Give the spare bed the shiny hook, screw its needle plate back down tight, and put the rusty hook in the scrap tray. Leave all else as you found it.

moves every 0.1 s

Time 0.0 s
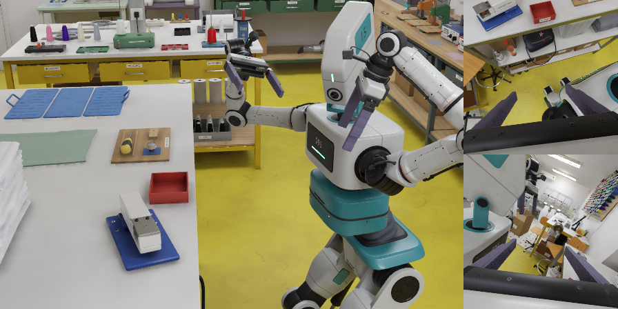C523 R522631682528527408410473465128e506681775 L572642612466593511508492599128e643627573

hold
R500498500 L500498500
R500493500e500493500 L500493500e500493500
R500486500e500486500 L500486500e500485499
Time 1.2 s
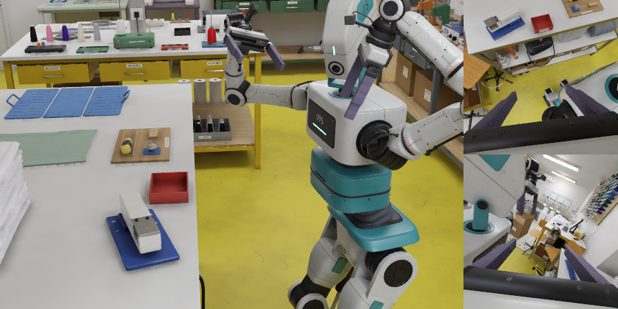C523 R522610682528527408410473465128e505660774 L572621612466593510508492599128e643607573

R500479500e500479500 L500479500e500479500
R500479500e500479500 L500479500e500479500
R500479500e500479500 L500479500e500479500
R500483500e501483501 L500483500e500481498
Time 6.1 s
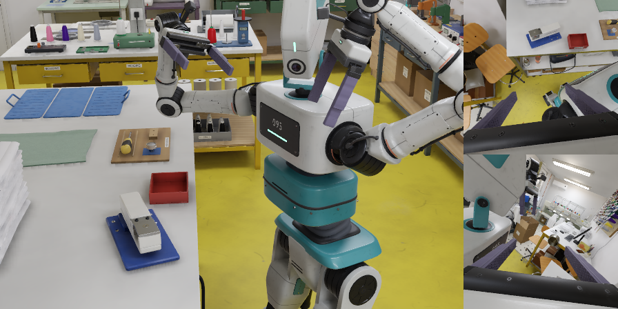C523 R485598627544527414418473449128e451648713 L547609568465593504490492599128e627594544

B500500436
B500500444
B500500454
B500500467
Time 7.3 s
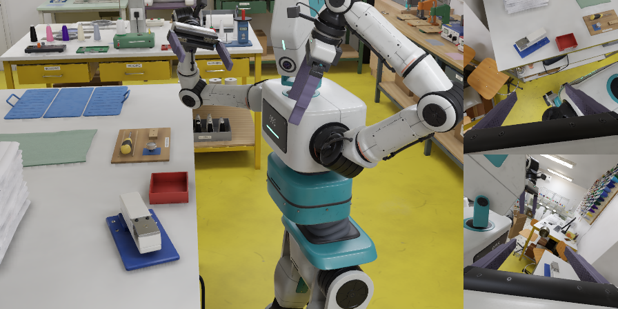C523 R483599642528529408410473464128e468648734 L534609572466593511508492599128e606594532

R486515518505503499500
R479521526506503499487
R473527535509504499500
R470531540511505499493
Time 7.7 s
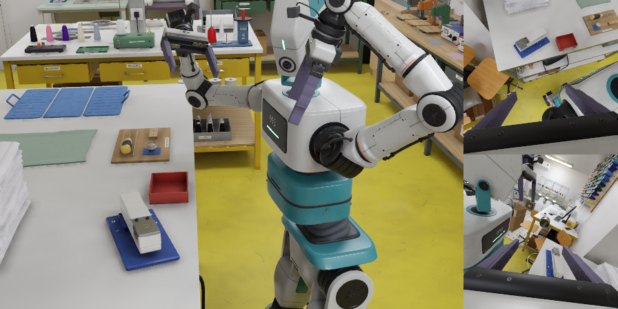C523 R473609655523538410408478467108e473651742 L534609572466593511508492599128e606594532

R469532542511505499500
R468534542511505500493
R468534542512505500500e517498519
R468534542512505499494e520490522
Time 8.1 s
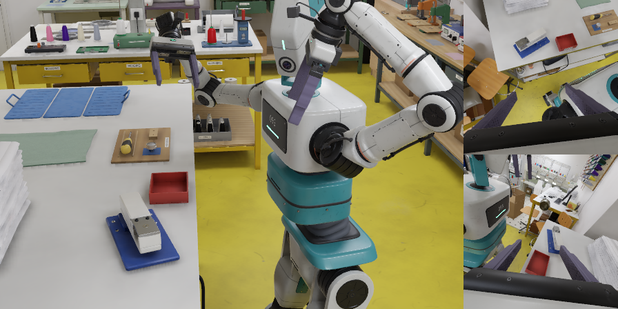C523 R459624673517552416406484471095e480653751 L534609572466593511508492599128e606594532

R468533542512505499500e521485522
R468533543512505499493e516486516
R468533543512506499500e513488512
R468533543512506500493e507489507
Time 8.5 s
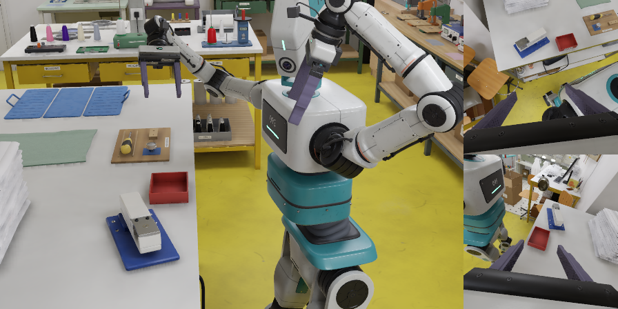C523 R445638692512565425403491476081e488647758 L534609572466593511508492599128e606594532

R468533543512505500500e504489504
R467533543512505499493e501487502
R467533543512506499500e497492498
R468533543512506500494e494492497
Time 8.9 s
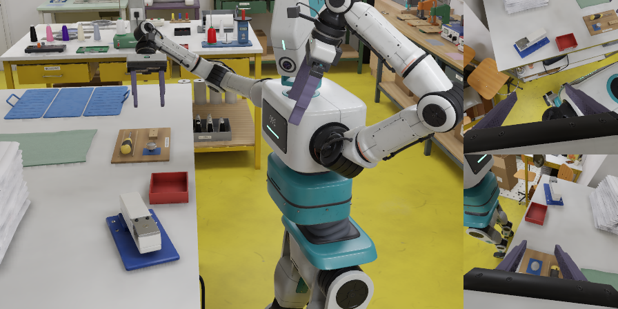C523 R431652711508576436402496482068e488643759 L534609572466593511508492599128e606594532

R467533542512505500500e493488495 Le499499500
R467532542512505500494e491486491
R470530539511505500500e487489489
R474526534510505500500
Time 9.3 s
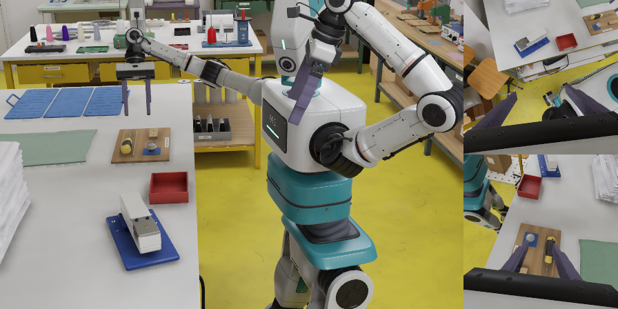C523 R418666729506585447401500489062e484638755 L534609572466593510508492599128e605594532

R480519526508504500500
R486512517506502501500
R491506508
hold
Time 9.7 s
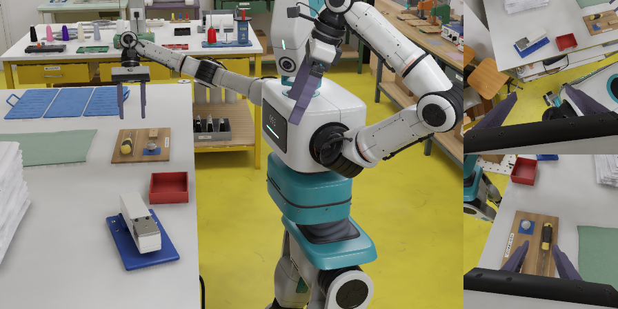C523 R413671735504588453400500491062e480636751 L534609572466593510508492599128e605594532

R498500500
hold
hold
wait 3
L499499498502499501500
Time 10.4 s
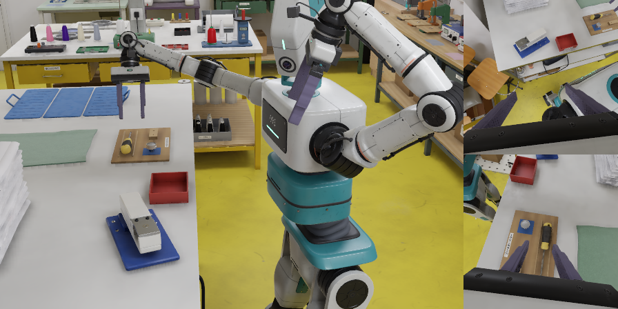C523 R413671735504588453400500491062e480636751 L534609572466593510508492599128e605594532

L498498495504498502500
L496497490506497503500e503511493
L494496486509496504500e503515490
L492496484512496505500e502520486
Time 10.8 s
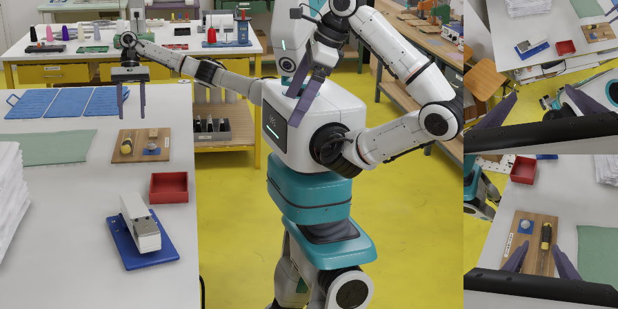C523 R413671735504588453400500491062e479636751 L533608569462591516505485599128e606599529

L490496480514495506500e501525482
L487497476516494506500e499529480
L485498475518494506500e495532479
L481501474519495505500e492534479
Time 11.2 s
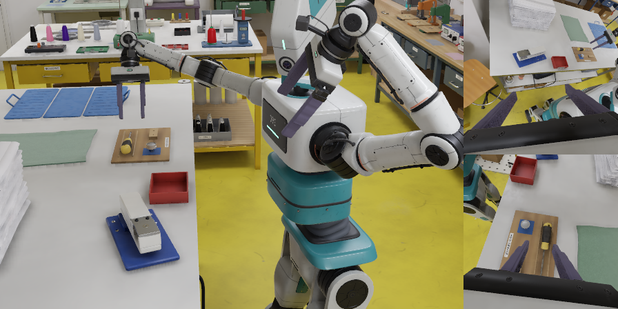C523 R413671735504588453400500491062e479636751 L527606558451580535499459591128e605611520

L477503474520496504500e486535478
L473507476521497503500e480536478
L468510480521498501500
L463512485519499499500
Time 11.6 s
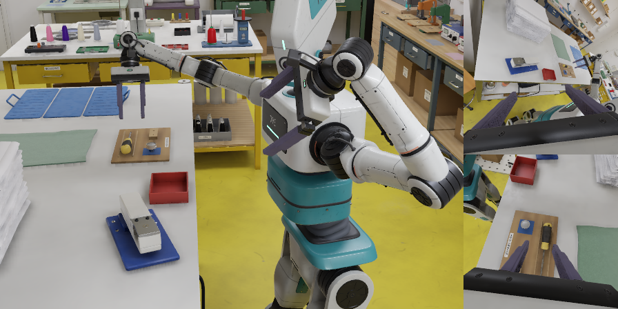C523 R413671735504588453400500491062e479636751 L516609548446563556498432573128e597627510

L458514492518500498500e464528483
L455517500516502496500e457530485
Re499499500 L453518508513503495500e454523489
Re500500499 L451518516511504494500e454515493
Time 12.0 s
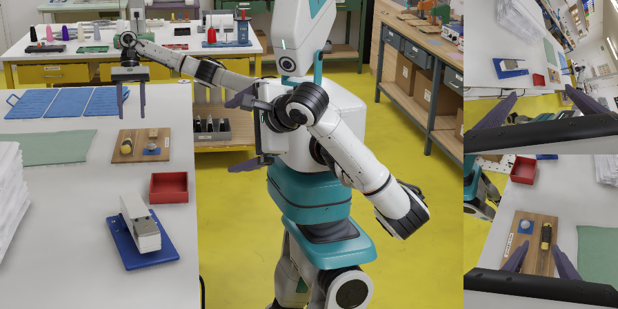C523 R413670735504588453400500491062e479636751 L497616547451550572495416555128e579639504

L453516524508505494500e452510496
L455517530505505493500e452505499
L458516534503504493500e456500502
L463516537500504493500e458496505
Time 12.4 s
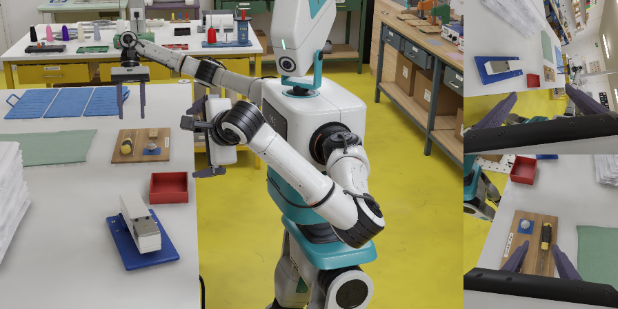C523 R413671735504588453400500491062e480636751 L477624560463548580490413548128e558642504

Re500498500 L467516537498504493500e462492507
L472515535497504494500e467489509
L477514532496503496500e471490509
L482512528495502497500e476489509
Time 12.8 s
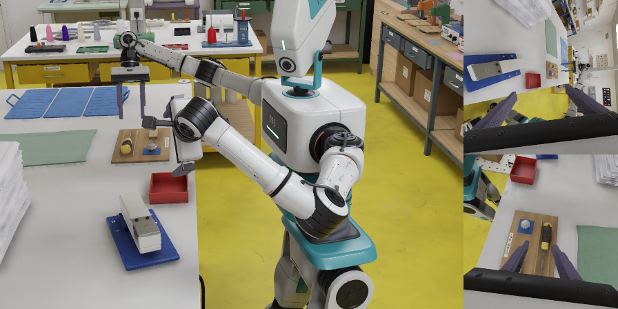C523 R413671735504588453400500491062e480636751 L465630574472553580485416551128e541638507

L486511524496501497500e481490508
L489509518496501498500e485492507
L492506513497501499500e490494505
L496504507
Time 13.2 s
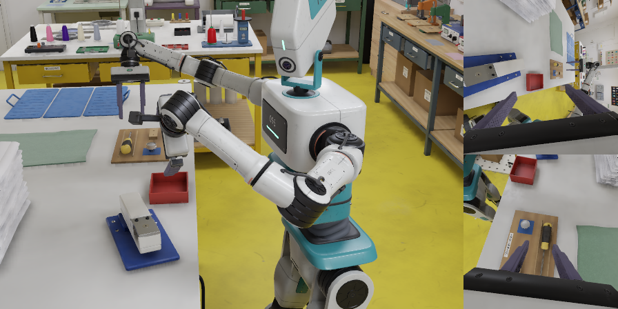C523 R413671735504588453400500491062e480636751 L459634583477560577483420557128e534634511

hold
L500500501
hold
L500500500
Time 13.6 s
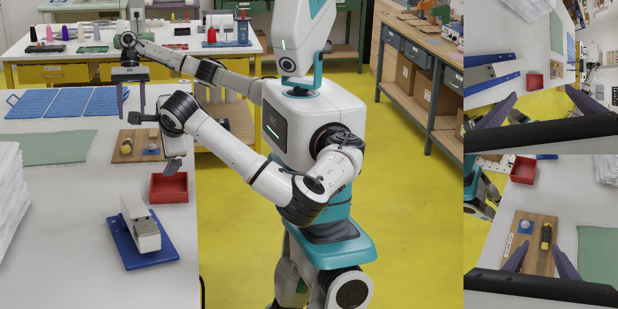C523 R413671735504588453400500491062e480636751 L458635584477560577483420558128e534634511

R500501500500500500495
R498505499
R496511498500501500487
R493522497
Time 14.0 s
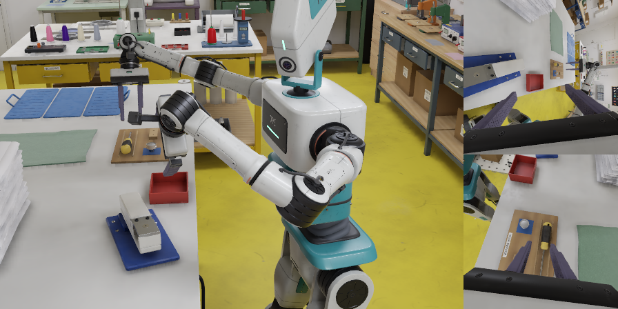C523 R412673735504588453400500492049e480637751 L458635584477560577483420558128e534634511

R490531496500501500495
R490532495
R493527494
R497521493
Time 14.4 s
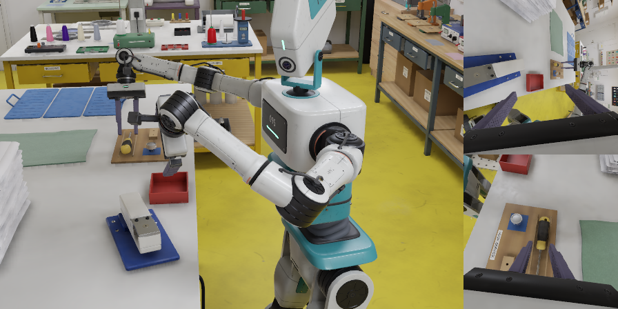C523 R409686732504588453400500493044e479642750 L458635584477560577483420558128e534634511

R500516493
R500509495
R500504498
hold
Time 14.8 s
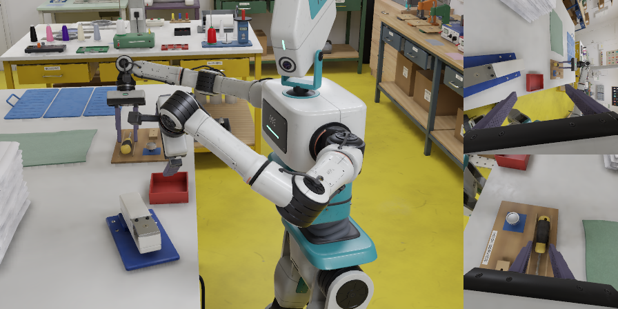C523 R409691730503588453400500493044e480644751 L458635584477560577483420558128e534634511

R500500500
R500500500500500500466
hold
R500500500
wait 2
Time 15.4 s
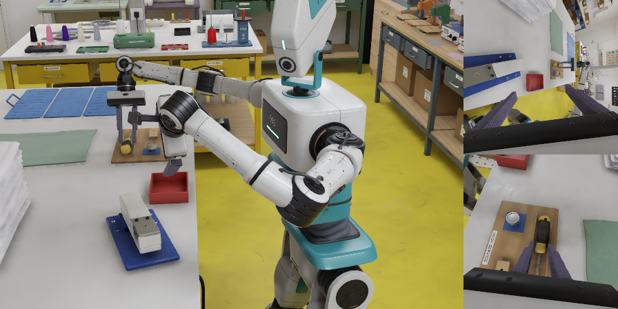C523 R409691730503588453400500493027e480644751 L458635584477560577483420558128e534634511

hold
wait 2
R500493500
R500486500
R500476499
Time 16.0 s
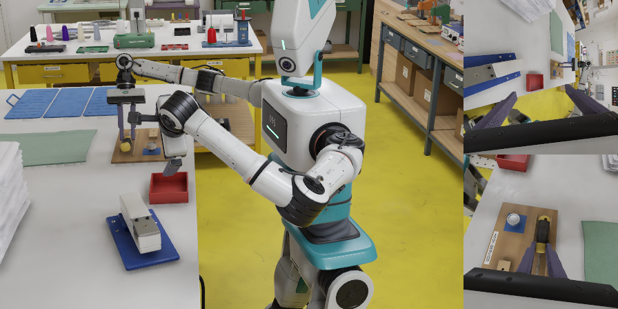C523 R409688730503588453400500493026e479643751 L458635584477560577483420558128e534634511

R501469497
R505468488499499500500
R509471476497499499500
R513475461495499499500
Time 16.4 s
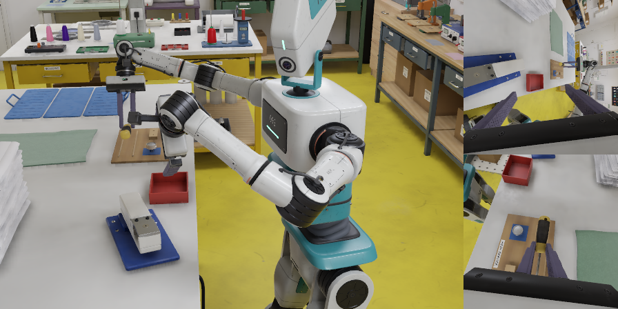C523 R411675725504587452400500492026e479639751 L458635584477560577483420558128e534634511

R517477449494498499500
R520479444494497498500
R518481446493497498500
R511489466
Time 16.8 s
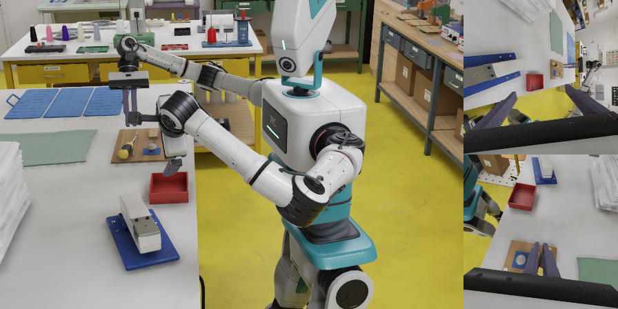C523 R418665702507583445401501489010e481641752 L458635584477560577483420558128e534634511

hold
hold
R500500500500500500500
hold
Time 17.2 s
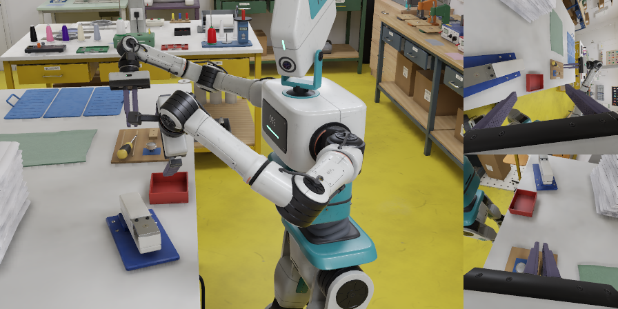C523 R419665699507583444401501488010e481641752 L458635584477560577483420558128e534634511

R500500500500500500504
R499501504500501500500
R498502509501502500517
R495503518502503500500
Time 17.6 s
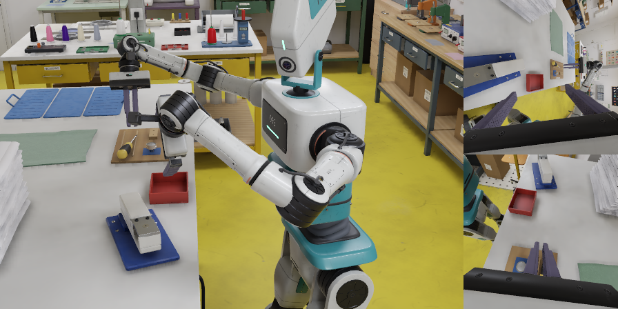C523 R419665701507583445401501490010e481641753 L458635584477560577483420558128e534634511

R492505527503505500531
R490507533504507501500
R490508537504507501514
R490508537504507500500
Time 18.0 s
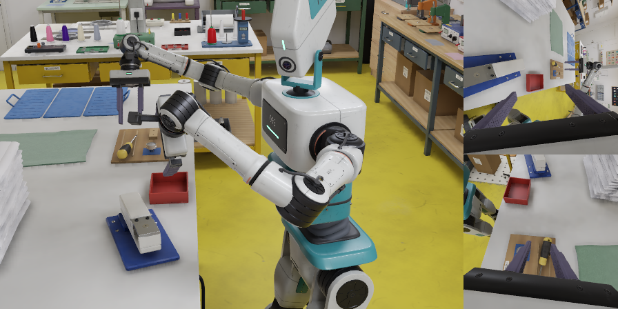C523 R415667712502585448400501498051e483640754 L458635584477560577483420558128e534634511

R490507536504507500505
R492506528504506501500
R495504519503504501500
R497502511
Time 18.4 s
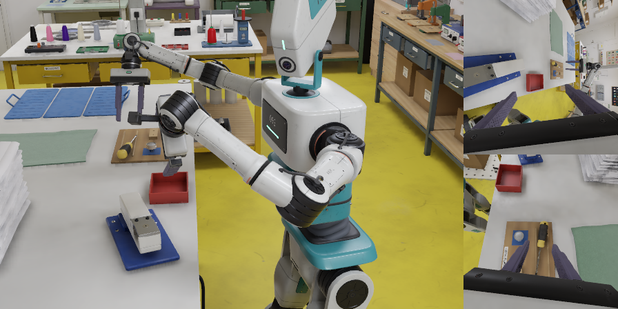C523 R412670727497588452400500507060e483639755 L458635584477560577483420558128e534634511

R498501504501501500500
R499500501
hold
hold
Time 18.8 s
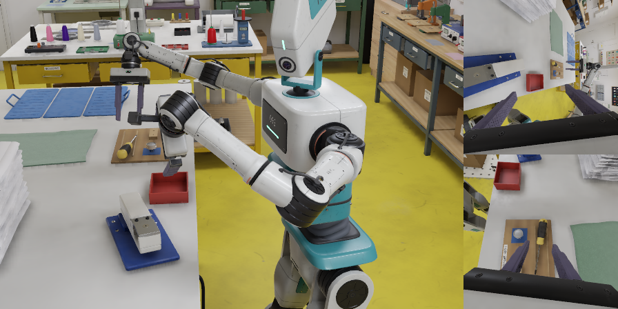C523 R411670728496588453400500508060e483639755 L458635584477560577483420558128e534634511

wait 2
R500507497500500500497
R500515495500501500489
R499525492
R499532489500501500485
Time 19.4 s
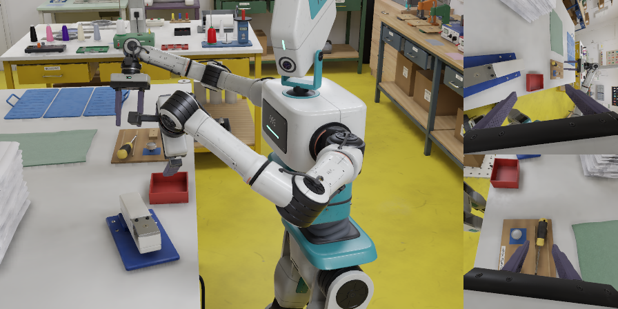C523 R411676726496588453400500509060e485642756 L458635584477560577483420558128e534634511

R499532488
R499528490499501500497
R499521491
R499515492
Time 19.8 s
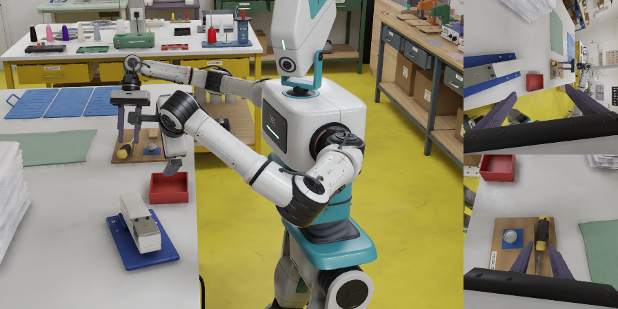C523 R411688722495588453401500510042e487646758 L458635584477560577483420558128e534634511

R500509495
R500504498
hold
R500500500500500500468
hold
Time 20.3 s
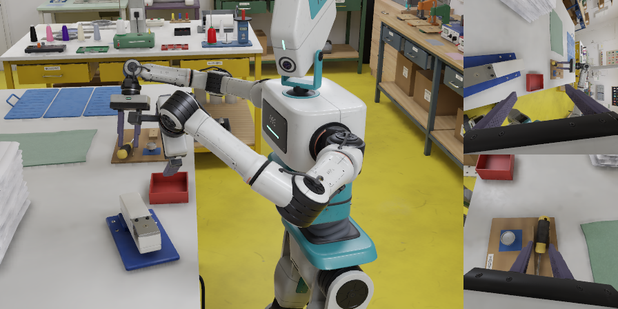C523 R410691720495588453401500510042e487647758 L458635584477560577483420558128e534634511

hold
hold
hold
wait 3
R500493500
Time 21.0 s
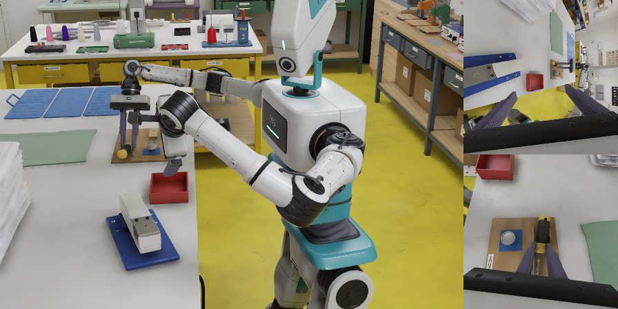C523 R410691720495588453401500510026e487647758 L458635584477560577483420558128e534634511

R500485500
R500475500
R501468497
R505467486499499500500
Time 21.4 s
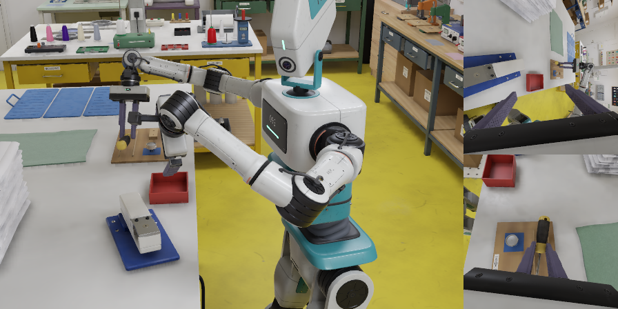C523 R411681720495588453401500510026e485644757 L458635584477560577483420558128e534634511

R509470473497498500500
R514473458495496499500
R518475448493495499500e498496499
R520477443492495499500
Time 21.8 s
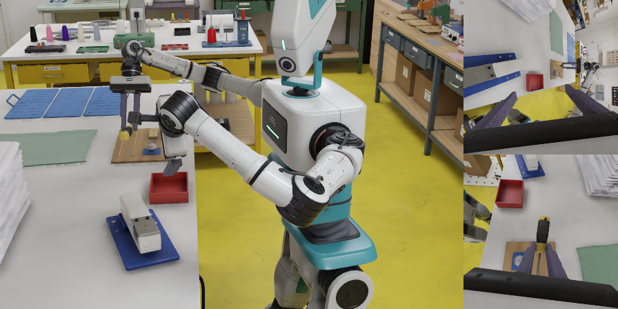C523 R415670706498586449400501506026e484642756 L458635584477560577483420558128e534634511

R521477442492496499500
R521477441492495499500
R521478441492495499500
R520479441491495499500
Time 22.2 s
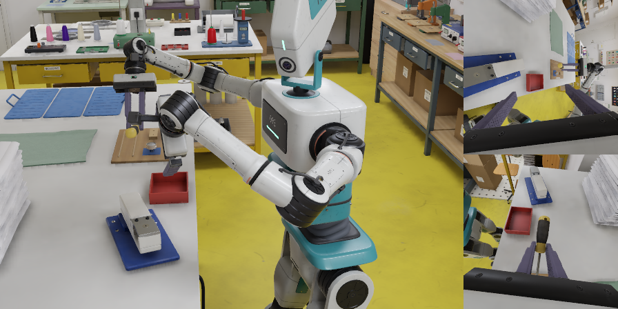C523 R426660678503579439400503498026e481642752 L458635584477560577483420558128e534634511

R520480441490495499500 L500499500500500500484
R521481440490494499500 L499495502
R522482440490494499500 L499489503501500500460
R522483440489494499500e485501481 L499484504501500500460
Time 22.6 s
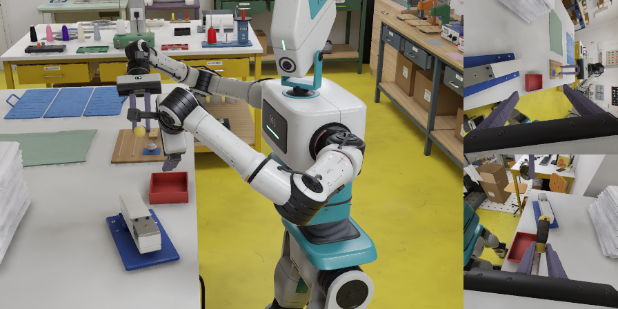C523 R435651652510570429401503489026e474643745 L458633585477560577483420557106e533633511

R521483441489493499500 L498482505501500500460
R521484440489493500500 L498483506
R521486440488493500500 L498485505501501500500
R520486444489494499500 L499491503
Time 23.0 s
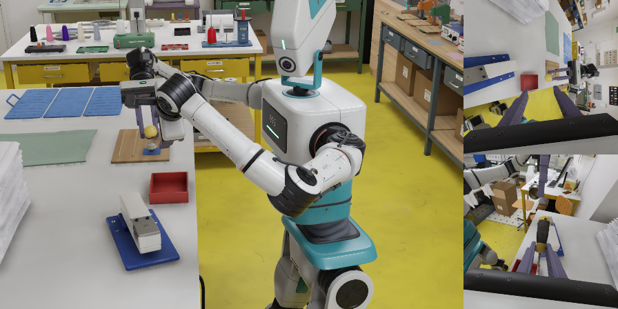C523 R445645625519557420402502478026e467645733 L457626587478559578483419557066e530630514

R518487450490495499500 L500496501
R514490462492496499500 L500499500
R509493475494497499500
R504496487
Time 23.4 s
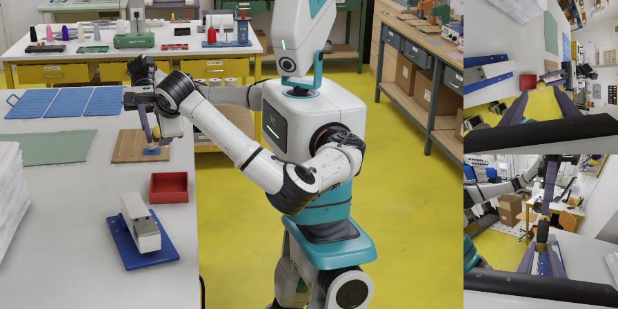C523 R451640608525548416404501472026e462647723 L457624587478559578483419556066e529629514

hold
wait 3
R500500500
hold
hold
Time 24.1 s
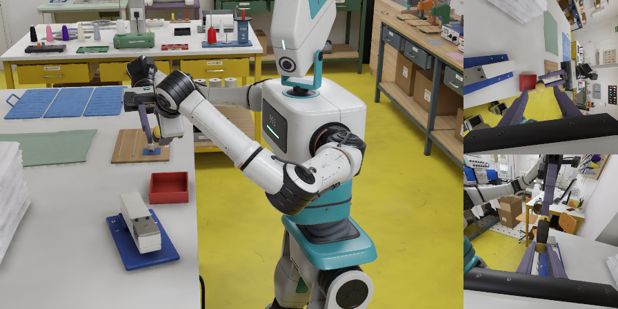C523 R452640607525547415404500472026e462647722 L457625587478559578484419556066e529629514

L499504505500500500495
L497508512500500500486
L494515521
L492520527500500501479
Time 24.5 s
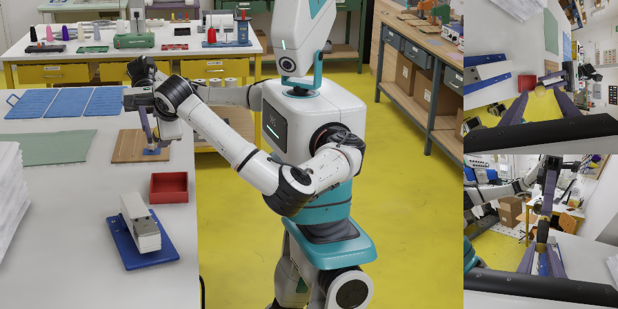C523 R452640607525547415404500472026e462647722 L455629594478559578484419556063e528631515

L491521529
L492519527501500500492
L494516521
L496512515500500500500
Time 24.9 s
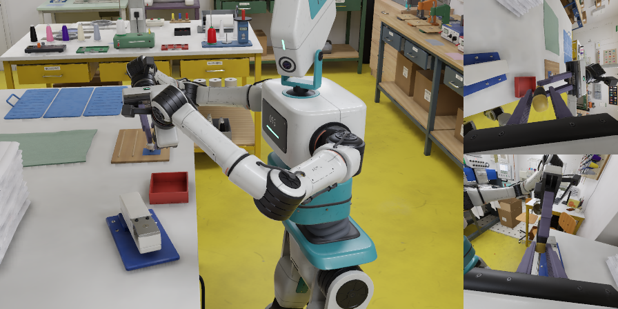C523 R452640607525547415404500472026e462647722 L452637605478558578484419556044e524634517

L498506509
R500500500 L499502504
hold
hold
L500500500500500500466
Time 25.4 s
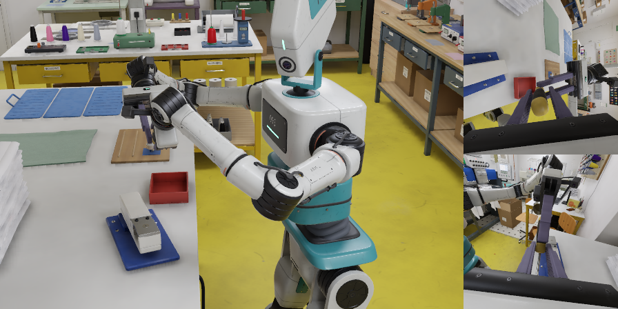C523 R452640607525547415404500472026e462647722 L452638606478558578484419556044e522634517

hold
hold
hold
hold
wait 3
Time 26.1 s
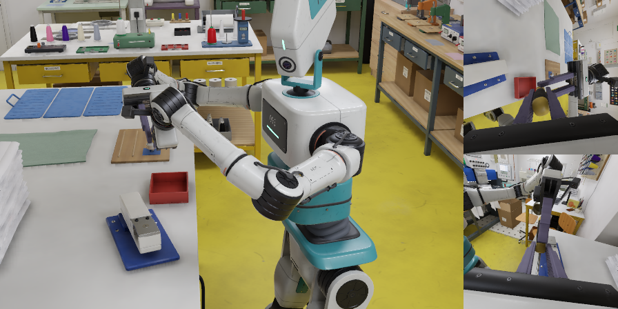C523 R451640607525547415404500472026e462647722 L452638606478559578484419556029e522634517

R500501499500500500529
hold
hold
L500500500
hold
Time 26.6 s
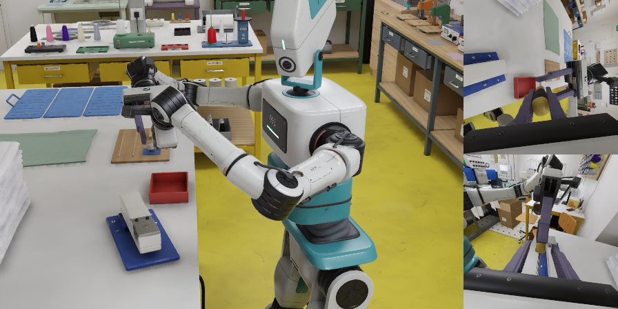C523 R452640607525547415404500472055e462647722 L452638606478558578484419556029e522634518

hold
R499498503
R498495508
R496492515
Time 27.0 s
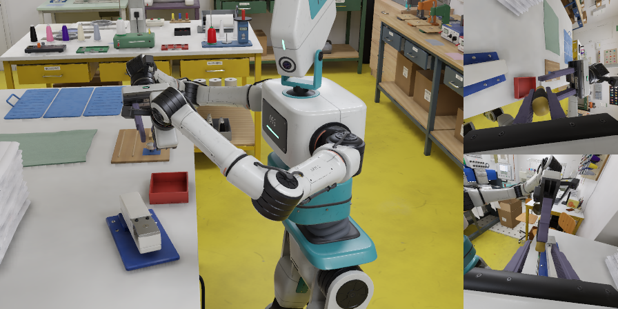C523 R451639609525547415404500472055e462647723 L452638606478558578484419556029e522634517

R494488523
R493487529501503500500 L500499499499501501500
R495491531503508499500 L500498498497504503500
R498498530506513498500 L500497496494509507500
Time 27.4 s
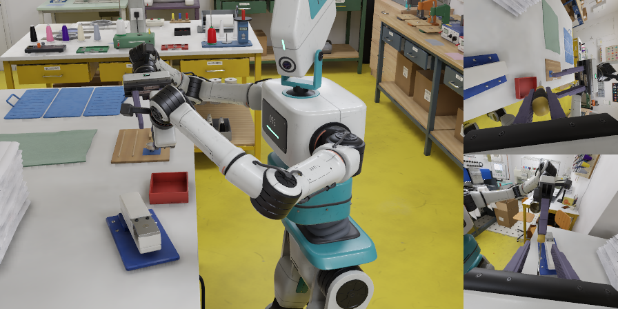C523 R448634622518549415402502480055e466645731 L452638605479560577489420559029e522634518

R500505529508518497500 L499495493490515511500
R502508529509521496500 L497493490486521516500
R503510529509523496500 L497492487483526520500
R503510530509523497500 L496491485481529522500
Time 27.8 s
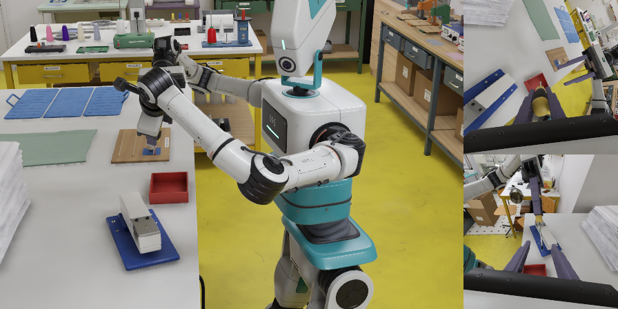C523 R449638634494560420401507513055e474640745 L451635601487572568531438572029e515629524

R503510530510523496500e520485522 L495491484480531523500
R504510531510523496500e518485518 L495492484481533522500
R504510531510523496500 L495493484481534520500
R504510532510523496500 L495495485482536518500e493473522
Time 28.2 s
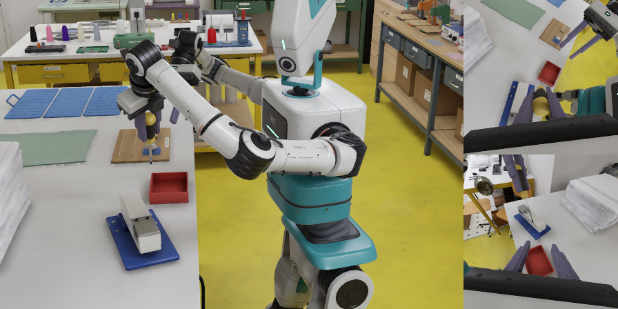C523 R450642646474570433410508544055e482634753 L449632594492585553574470560029e509619534

R504510532510523496500 L494496486482537516500e499467522
R505510532509523496500 L494497486483538514500e501464524
R505510533509523496500 L494498486483539513500e501468525
R505509530509521496500 L494499486484538511500e500475525
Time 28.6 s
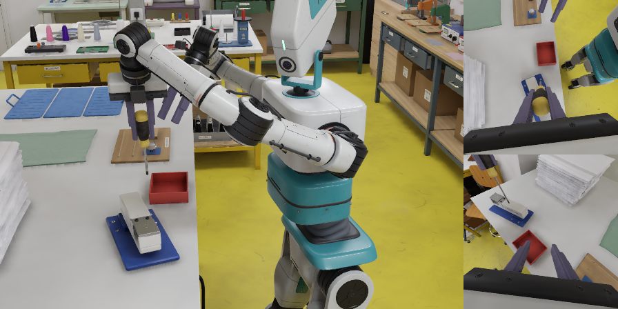C523 R452646662457580459435504576055e485630755 L446630587498596529600501505029e509605544

R504506524508517497500 L494499487484536509500e500479524
R503504516506512498500 L494499490487531508500e500485519
R502503508503506499500 L496498493490523506500e500491512
R501501503501502499500 L497499495494515504500e500495506
